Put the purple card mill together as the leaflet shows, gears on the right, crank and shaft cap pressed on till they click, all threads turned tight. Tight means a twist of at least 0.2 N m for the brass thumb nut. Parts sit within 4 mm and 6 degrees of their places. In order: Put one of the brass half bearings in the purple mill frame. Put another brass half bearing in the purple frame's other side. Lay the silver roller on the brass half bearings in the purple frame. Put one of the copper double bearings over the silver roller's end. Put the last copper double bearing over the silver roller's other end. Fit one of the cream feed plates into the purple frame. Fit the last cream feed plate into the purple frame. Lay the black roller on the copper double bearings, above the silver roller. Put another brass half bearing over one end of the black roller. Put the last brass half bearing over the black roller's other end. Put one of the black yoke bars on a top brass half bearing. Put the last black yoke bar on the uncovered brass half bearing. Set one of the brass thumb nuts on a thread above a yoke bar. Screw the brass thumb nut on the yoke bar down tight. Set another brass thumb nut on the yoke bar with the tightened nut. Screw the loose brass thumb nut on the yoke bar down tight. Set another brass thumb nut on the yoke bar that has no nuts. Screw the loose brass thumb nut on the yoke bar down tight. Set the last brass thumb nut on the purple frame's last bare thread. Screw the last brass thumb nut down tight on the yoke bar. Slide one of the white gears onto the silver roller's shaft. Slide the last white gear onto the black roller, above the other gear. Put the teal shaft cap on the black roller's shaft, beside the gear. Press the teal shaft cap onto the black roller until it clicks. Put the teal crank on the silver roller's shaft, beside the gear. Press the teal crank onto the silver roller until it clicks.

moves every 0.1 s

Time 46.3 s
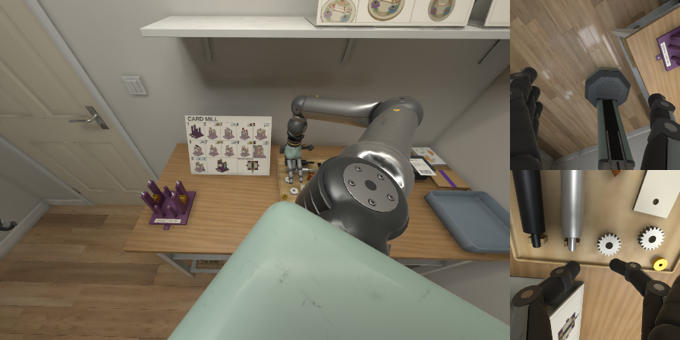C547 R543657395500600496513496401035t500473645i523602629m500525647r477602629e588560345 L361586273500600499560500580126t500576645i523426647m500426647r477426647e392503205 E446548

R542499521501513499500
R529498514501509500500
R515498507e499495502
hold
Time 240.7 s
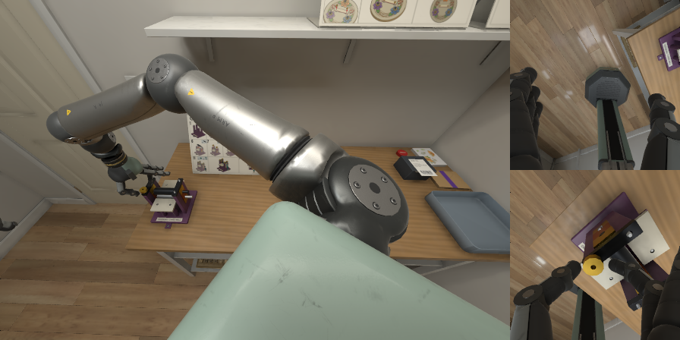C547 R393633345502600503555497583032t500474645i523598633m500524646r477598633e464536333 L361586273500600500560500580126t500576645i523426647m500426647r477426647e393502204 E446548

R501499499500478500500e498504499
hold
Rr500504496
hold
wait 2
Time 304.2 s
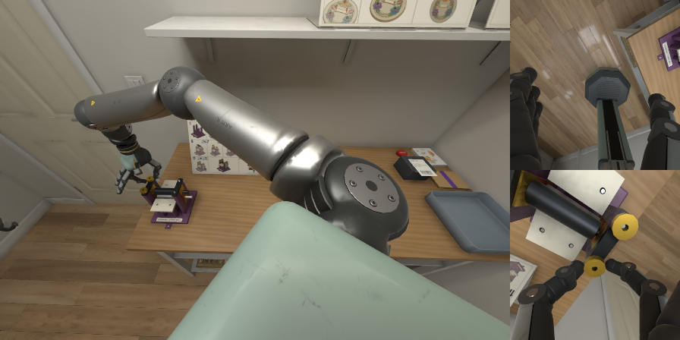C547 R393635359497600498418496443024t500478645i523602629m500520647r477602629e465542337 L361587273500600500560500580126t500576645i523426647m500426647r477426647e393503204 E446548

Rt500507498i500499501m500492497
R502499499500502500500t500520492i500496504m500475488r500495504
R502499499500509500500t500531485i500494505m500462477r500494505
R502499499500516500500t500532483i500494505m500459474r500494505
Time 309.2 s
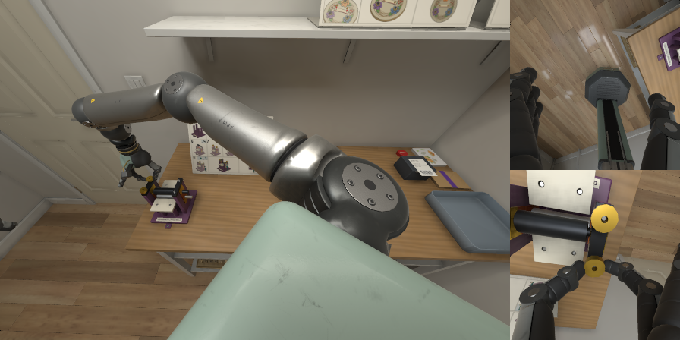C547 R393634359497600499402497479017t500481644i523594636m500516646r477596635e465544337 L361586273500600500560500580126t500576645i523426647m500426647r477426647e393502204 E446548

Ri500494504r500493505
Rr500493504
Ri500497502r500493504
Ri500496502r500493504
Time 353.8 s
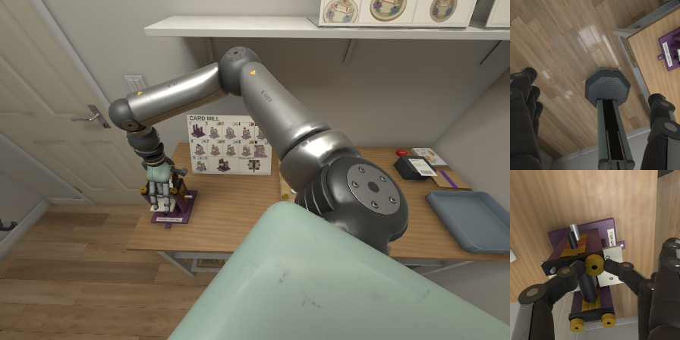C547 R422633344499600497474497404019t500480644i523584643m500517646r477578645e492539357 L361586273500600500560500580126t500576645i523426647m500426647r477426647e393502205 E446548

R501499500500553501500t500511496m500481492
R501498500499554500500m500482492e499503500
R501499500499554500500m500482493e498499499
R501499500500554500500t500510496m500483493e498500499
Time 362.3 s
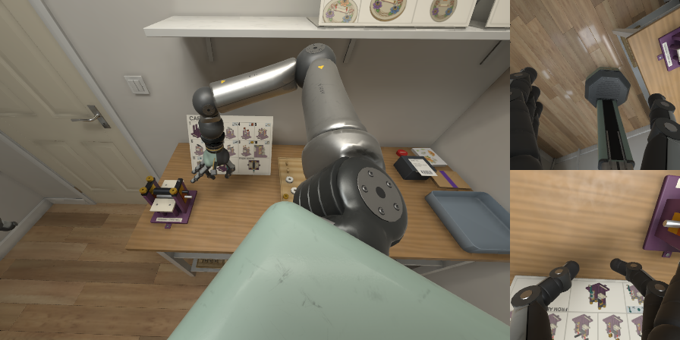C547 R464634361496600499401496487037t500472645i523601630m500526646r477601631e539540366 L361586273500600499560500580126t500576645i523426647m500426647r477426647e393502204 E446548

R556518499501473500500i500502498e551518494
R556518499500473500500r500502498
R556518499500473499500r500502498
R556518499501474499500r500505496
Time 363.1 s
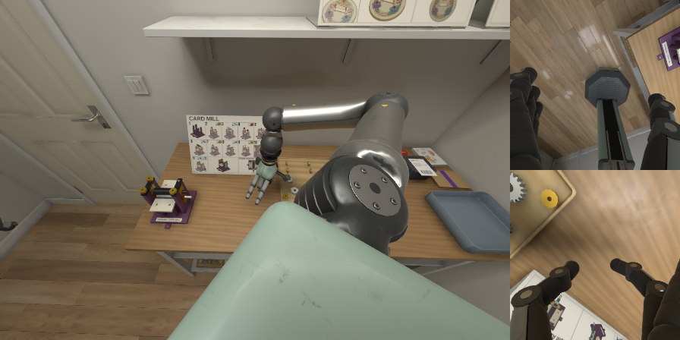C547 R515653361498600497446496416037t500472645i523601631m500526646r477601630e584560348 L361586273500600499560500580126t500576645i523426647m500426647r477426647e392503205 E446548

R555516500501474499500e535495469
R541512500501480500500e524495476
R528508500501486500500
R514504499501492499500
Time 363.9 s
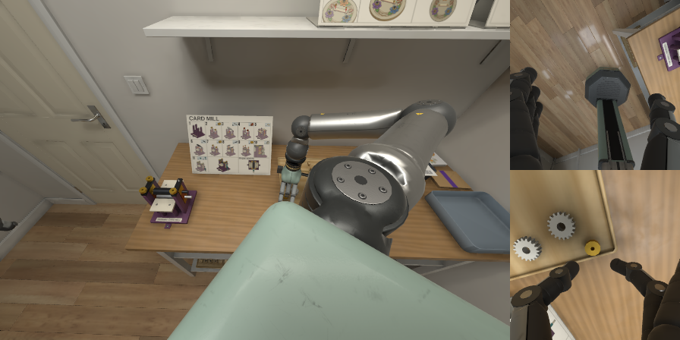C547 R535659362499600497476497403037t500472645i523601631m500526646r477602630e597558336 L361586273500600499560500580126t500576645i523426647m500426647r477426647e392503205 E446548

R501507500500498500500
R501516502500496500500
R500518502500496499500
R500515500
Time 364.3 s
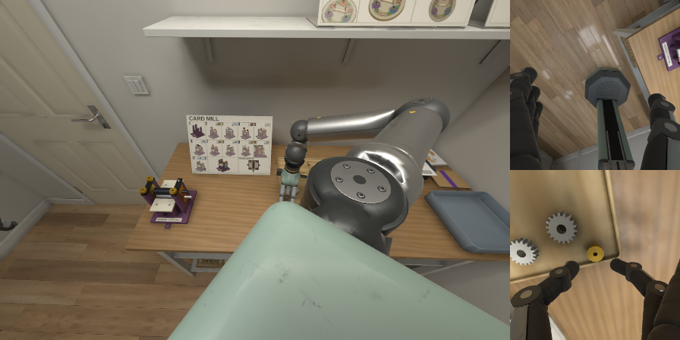C547 R535665363500600497480497402037t500472645i523601631m500526646r477602630e594558339 L360586273500600499560500580126t500576645i523426647m500426647r477426647e392503205 E446548

R500513499500499500500
R501511499
R501511498
R501510498
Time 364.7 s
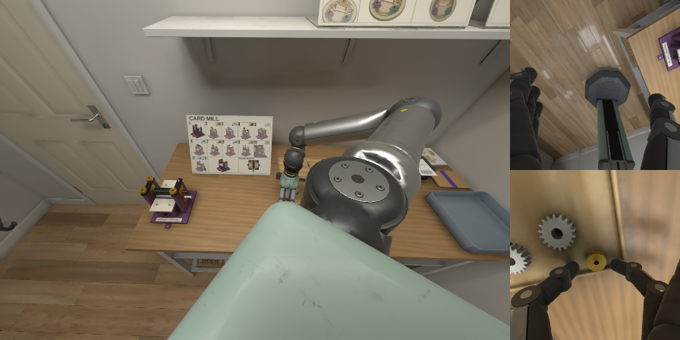C547 R535671363500600497481497402037t500472645i523601631m500526646r477602630e592558341 L361586273500600499560500580126t500576645i523426647m500426647r477426647e392503205 E446548

R501506499
hold
hold
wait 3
R499499499
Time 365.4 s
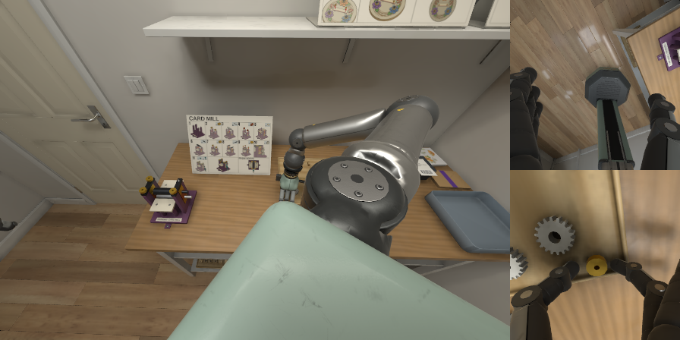C547 R535672363500600497481497402037t500472645i523601631m500526646r477602630e592558342 L361586273500600499560500580126t500576645i523426647m500426647r477426647e392503205 E446548

hold
R499498499
hold
R500499498
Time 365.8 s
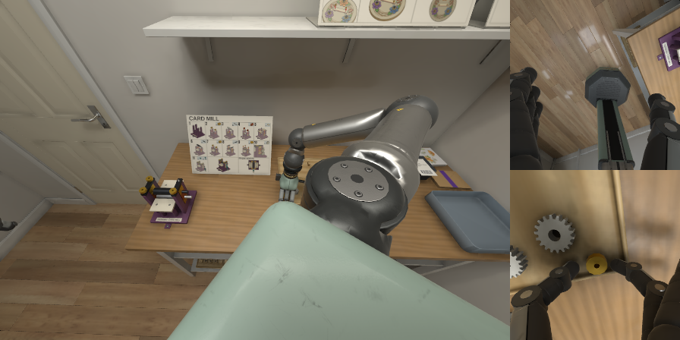C547 R535672363500600497481497402037t500472645i523601631m500526646r477602630e592558342 L361586273500600499560500580126t500576645i523426647m500426647r477426647e392503205 E446548

Rt500502500i500502498m500499500
Rt500505500m500495500
hold
Rt500505500m500495500
Rt500505500m500495500
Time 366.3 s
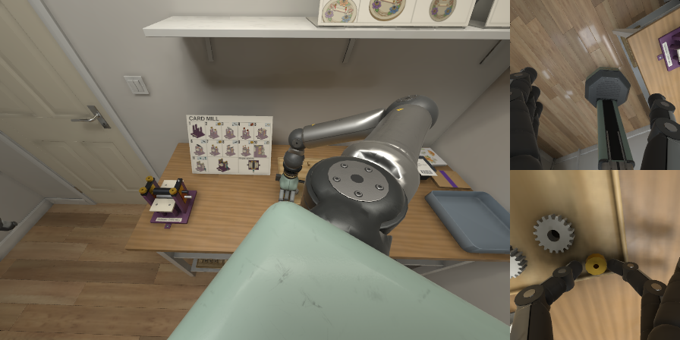C547 R535672363500600497481497402028t500476645i523600631m500522646r477602630e592558342 L361586273500600499560500580126t500576645i523426647m500426647r477426647e392503205 E446548

Rt500505500m500495500
Rt500505500m500495500
Rt500501500m500499500
Rt500505498i500501499m500491497r500499500
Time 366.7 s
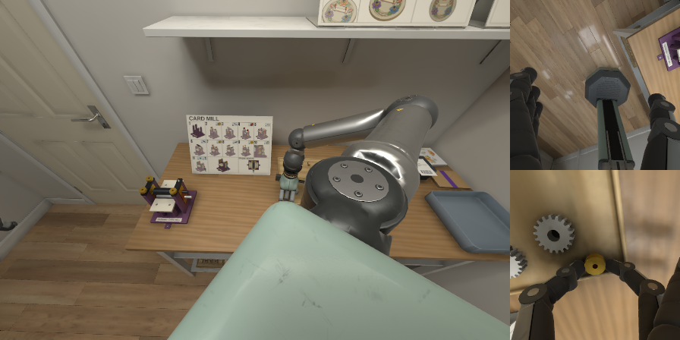C547 R535672363500600497481497402022t500479645i523600631m500519647r477602630e592558342 L361586273500600499560500580126t500576645i523426647m500426647r477426647e392503205 E446548

Rt500511496i500498502m500482493r500497503
Rt500515494i500495504m500476489r500494505
Rt500515494i500493505r500493505
Rt500516494i500493505m500477490r500493505
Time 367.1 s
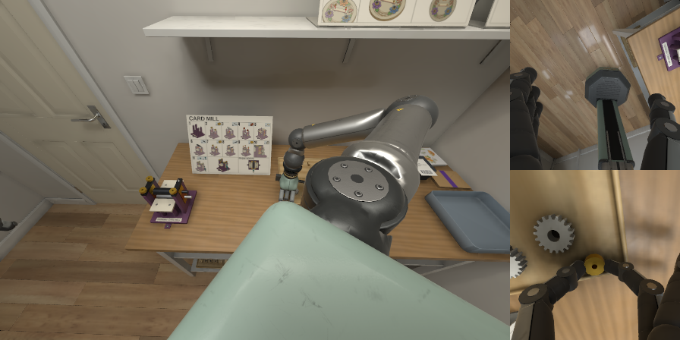C547 R535672363500600497481497402018t500480644i523595635m500517646r477596635e592558342 L361586273500600499560500580126t500576645i523426647m500426647r477426647e392503205 E446548

Ri500493505r500493505
Ri500493504r500493504
Ri500493504r500493504
hold
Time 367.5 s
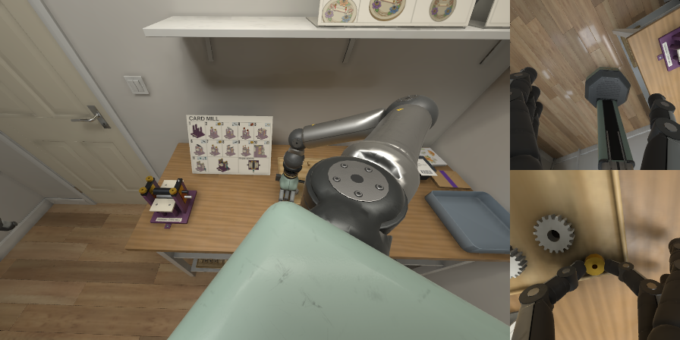C547 R535672363500600497481497402018t500481644i523588640m500517646r477588640e592558342 L361586273500600499560500580126t500576645i523426647m500426647r477426647e392503205 E446548

Ri500494503r500494503
R500497499
R500487499i500494503r500495502
R498478499501498500500i500495502r500496502
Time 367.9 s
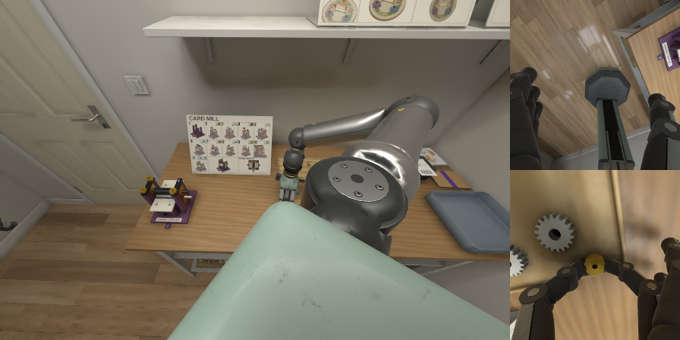C547 R535670363500600497481497402018t500481644i523581644m500517646r477581644e592558341 L361586273500600499560500580126t500576645i523426647m500426647r477426647e392503205 E446548

R486475498501491500500
R470475497500482500500
R455478497499473500500
R445482497499467500500
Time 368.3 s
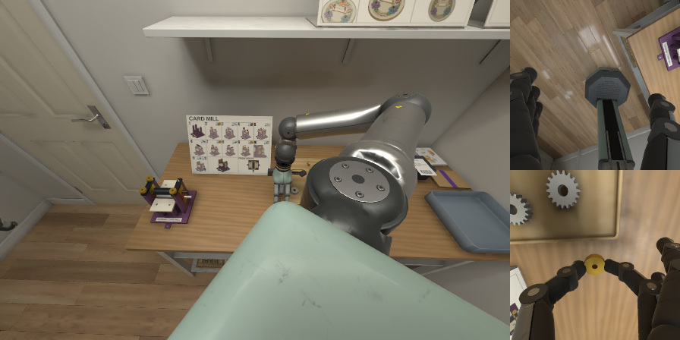C547 R523660363500600497507497400018t500481644i523577645m500517646r477578645e587558346 L360586273500600500560500580126t500576645i523426647m500426647r477426647e392503205 E446548

R440483496500464500500
R440482495500464499500
R441480495500464500500e442494530 Le500500502
R443478496500464500500
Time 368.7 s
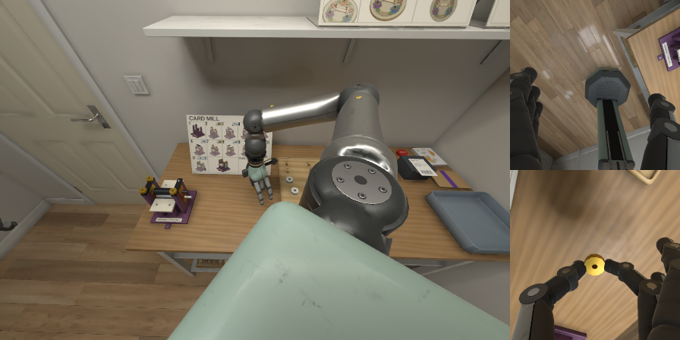C547 R497652361502600497558496419018t500481644i523577645m500517646r477578645e565557360 L361586273500600499560500580126t500576645i523426647m500426647r477426647e393503204 E446548

R444475496500464500500e442485519
R443474495500463500500e438473514
R445472496501464501500e440465507
R447470496500464501500e444465501
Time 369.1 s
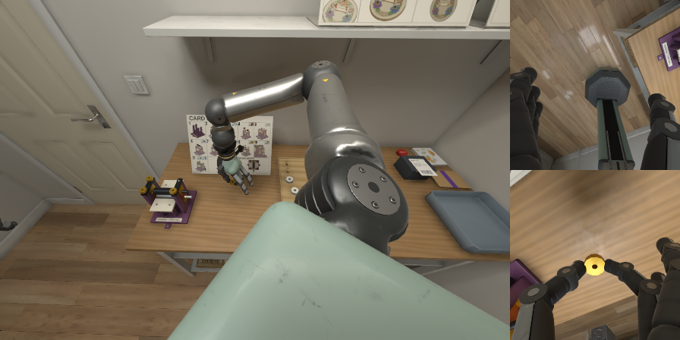C547 R472641360503600499592497462018t500481644i523577645m500517646r477578645e539546367 L361586273500600499560500580126t500576645i523426647m500426647r477426647e393503204 E446548

R448469496500464500500e445466496
R448468497501464500500e446471492
R446472496500463500500e447478489
R444479496500463500500e445483485
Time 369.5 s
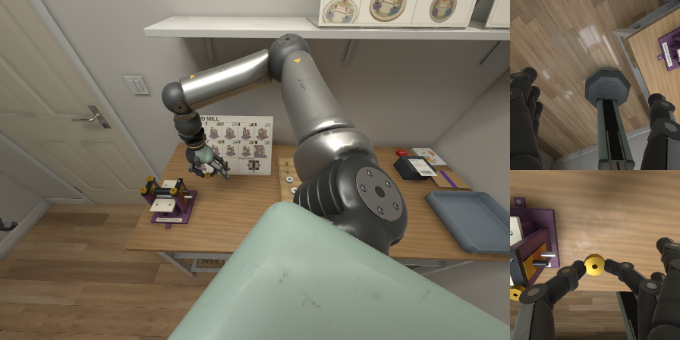C547 R449628360504600501599496516018t500481644i523577645m500517646r477578645e516533364 L361586273500600499560500580126t500576645i523426647m500426647r477426647e393503205 E446548

R442489496500463501500
R444498496500465501500
R456503496501473500500
R470502497501481500500
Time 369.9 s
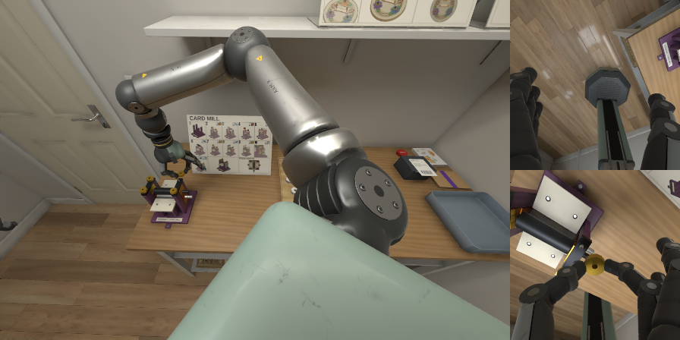C547 R426626358503600502579496562018t500481644i523577645m500517646r477578645e494530356 L361586273500600499560500580126t500576645i523426647m500426647r477426647e393502204 E446548

R486500498500490501500
R497499499
R502499500
hold
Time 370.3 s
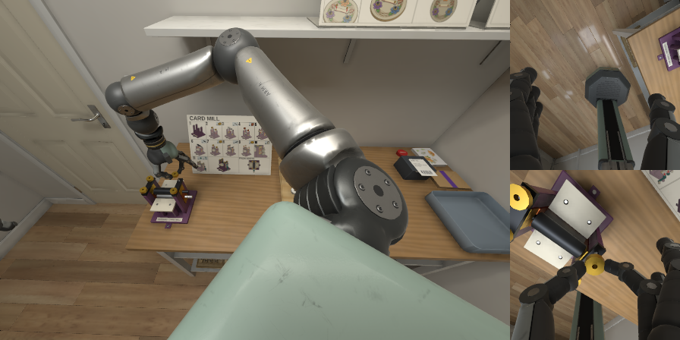C547 R422626358502600502573497569018t500481644i523577645m500517646r477578645e491530354 L361586273500600500560500580126t500576645i523426647m500426647r477426647e393502204 E446548

hold
hold
R501499499
R502499500
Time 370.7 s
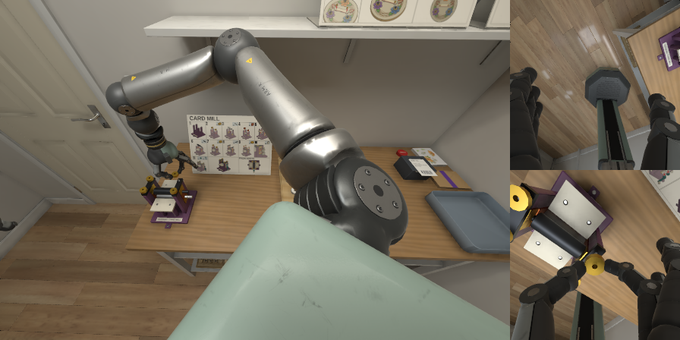C547 R422627358502600502573497568018t500481644i523577645m500517646r477578645e491531354 L361586273500600500560500580126t500576645i523426647m500426647r477426647e393502204 E446548

hold
hold
hold
hold
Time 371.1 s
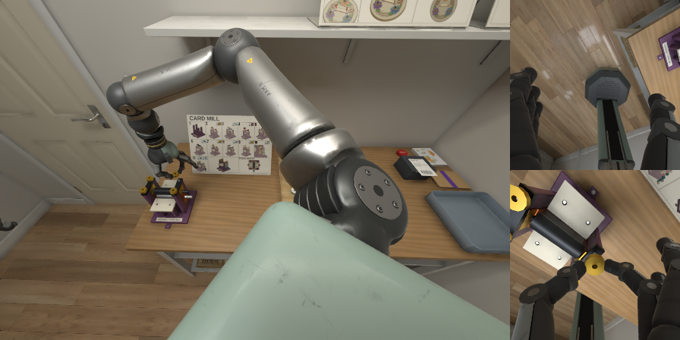C547 R422627359502600502573497568018t500481644i523577645m500517646r477578645e491531354 L361586273500600500560500580126t500576645i523426647m500426647r477426647e393502204 E446548

R502508497501500500500
R504515495
R504511497501500501500
hold
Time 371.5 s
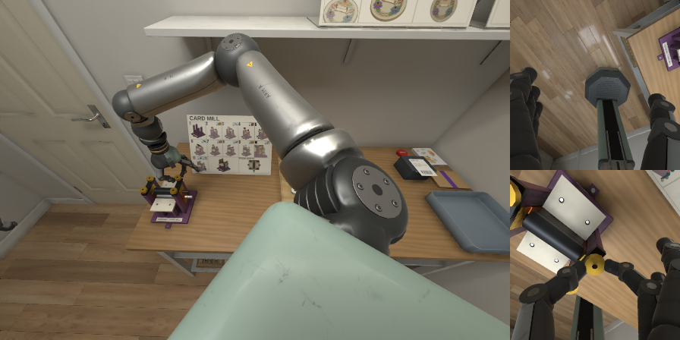C547 R423631358501600503573497568018t500481644i523577645m500517646r477578645e491533355 L361586273500600500560500580126t500576645i523426647m500426647r477426647e393502204 E446548

R501499499
hold
hold
R501501499
R501502499
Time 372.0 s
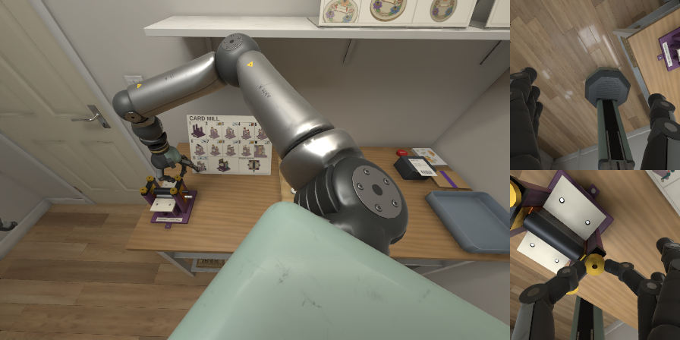C547 R423631358501600503573497568018t500481644i523577645m500517646r477578645e492533355 L361586273500600500560500580126t500576645i523426647m500426647r477426647e393502204 E446548

R501503499499500499500
R501502499
R501502499500500500500
R501502499501503500500
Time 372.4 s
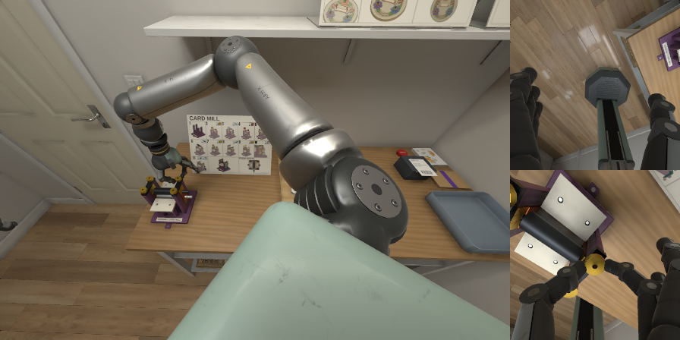C547 R423633358502600502573497568018t500481644i523577645m500517646r477578645e491534355 L361586273500600499560500580126t500576645i523426647m500426647r477426647e393502204 E446548

R501501499500523500500
R501501499500544500500
R501501499500553500500e496512501
R501501499500554500500e496504499
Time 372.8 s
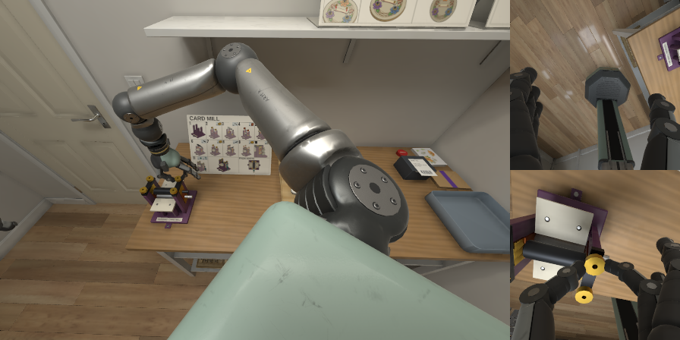C547 R422633358503600502598497522018t500481644i523577645m500517646r477578645e490537356 L361586273500600500560500580126t500576645i523426647m500426647r477426647e393503205 E446548

R501501499500555500500e497503499
R501501499500555500500e496501498
R501501500500555500500
R501501500500556500500e499503500
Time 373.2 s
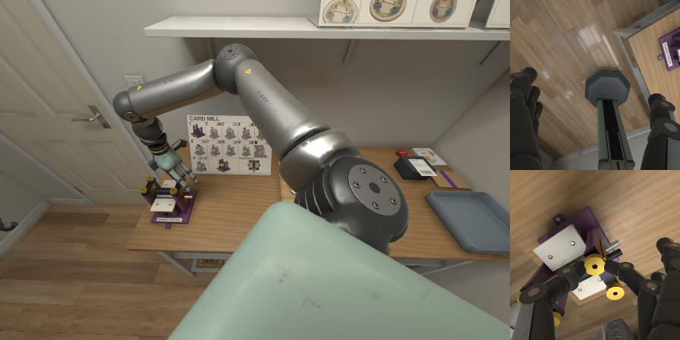C547 R422633358503600499582497443018t500481644i523577645m500517646r477578645e490538356 L361586273500600500560500580126t500576645i523426647m500426647r477426647e393503205 E446548

R501501500500555500500
R502501500500555500500e502505502
R502501500500556501500e503502502
R502501500500555500500
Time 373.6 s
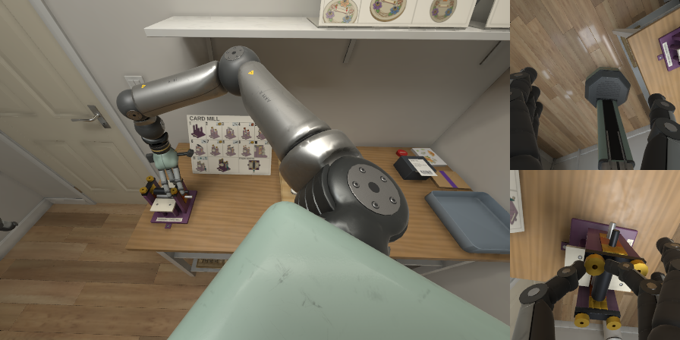C547 R422633358501600497513497401018t500481644i523577645m500517646r477578645e492538357 L361586273500600500560500580126t500576645i523426647m500426647r477426647e393503204 E446548

R502501500499555500500e501503501
R502501500499555500500
R503501500500555500500e503502502
R503501500500556500500e501501501
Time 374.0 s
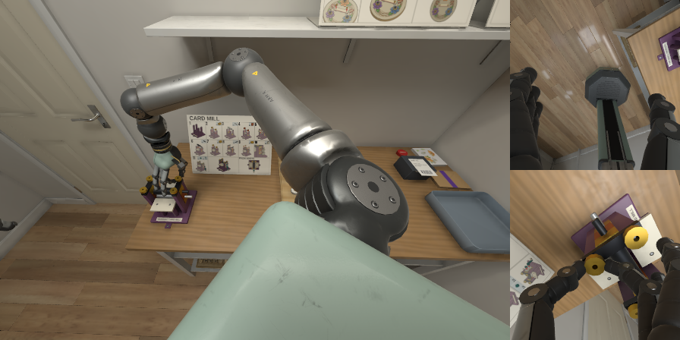C547 R422633358499600497436497423018t500481644i523577645m500517646r477578645e494539358 L361586273500600500560500580126t500576645i523426647m500426647r477426647e393502205 E446548

R503501499500555500500
R503501499500555500500e501503501
R503501499500555500500e500501500
R503500498500556500500e498500499
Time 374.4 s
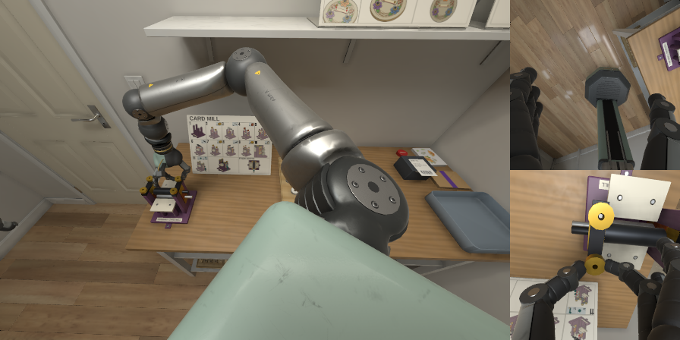C547 R422633358497600499400497496018t500481644i523577645m500517646r477578645e495540359 L361586273500600500560500580126t500576645i523426647m500426647r477426647e393503204 E446548

R503500498500555500500e497501499
R502501498500555500500e497502499
R502501498499555501500e496499498
R502500498500552501500
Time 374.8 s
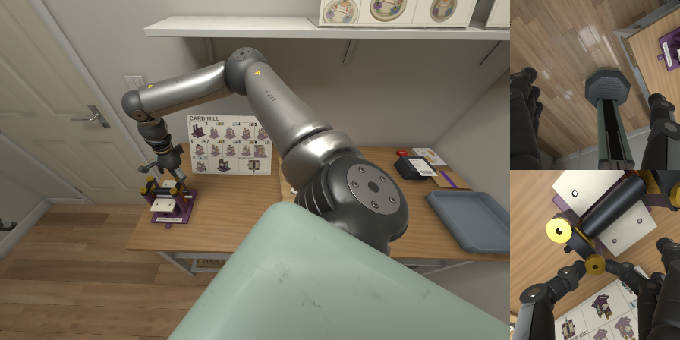C547 R423633358497600502429497571018t500481644i523577645m500517646r477578645e495539359 L361586273500600499560500580126t500576645i523426647m500426647r477426647e393503204 E446548

R502500498500532500500
hold
hold
R502500499500500500500
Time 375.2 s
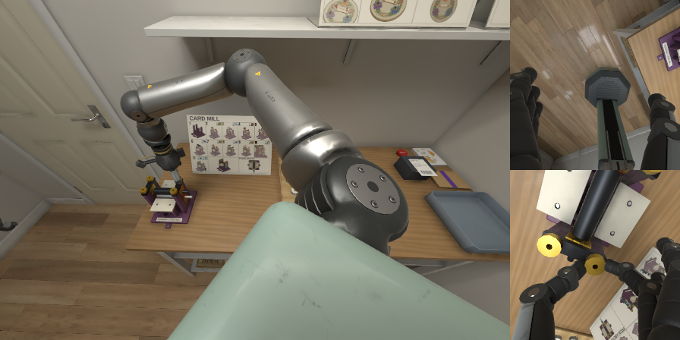C547 R423633358498600502452497588018t500481644i523577645m500517646r477578645e495540359 L361586273500600500560500580126t500576645i523426647m500426647r477426647e393503204 E446548

hold
Rt500511496m500482493
Rt500504499m500494498
Rt500499500m500500501
Rm500501500
R501500499500496500500t500499500
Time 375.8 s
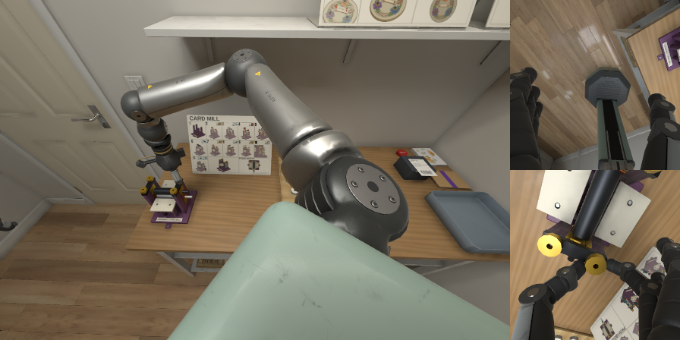C547 R423633358498600502452497588022t500480644i523577645m500520647r477578645e495540359 L361586273500600500560500580126t500576645i523426647m500426647r477426647e393503204 E446548

R499500499500477499500t500499500m500500499
R498498500501456499500t500497500m500502499e494490495
R498497500501447500500t500494500i500508496m500504500r500508496
R500498499500446500500t500494500i500514493m500505500r500514492
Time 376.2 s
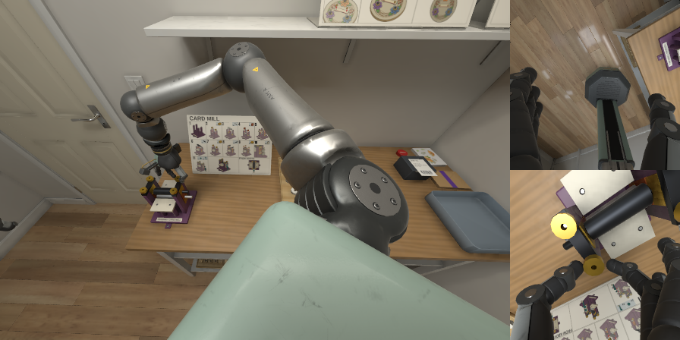C547 R422633358497600501409497540028t500476645i523581644m500522646r477582644e494537358 L361586273500600500560500580126t500576645i523426647m500426647r477426647e393503204 E446548

R501499498500445500500t500495500i500514492m500503500r500514492
R501499499500446500500t500498500i500516490r500513491e496489495
R500499499500446500500i500512491r500512491
R501499499500445500500t500501500i500510493r500509493e494496496
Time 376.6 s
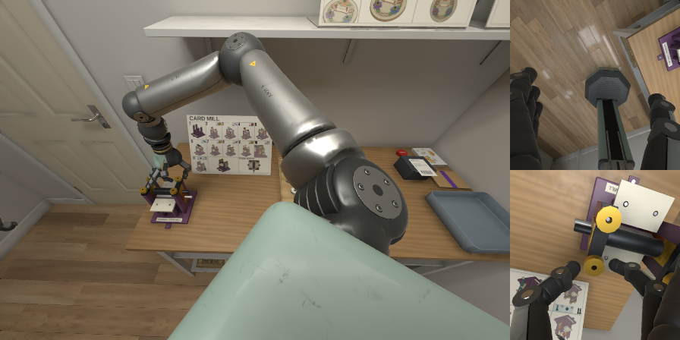C547 R422633358497600499408497460033t500473645i523599632m500524646r477598633e494532356 L361586273500600499560500580126t500576645i523426647m500426647r477426647e393503204 E446548

R501499498500446500500i500504496r500506495e496501498
R501499499501445500500i500504496e495502498
R501499499501446500500i500502498
R501499499500446500500r500501499e493502497
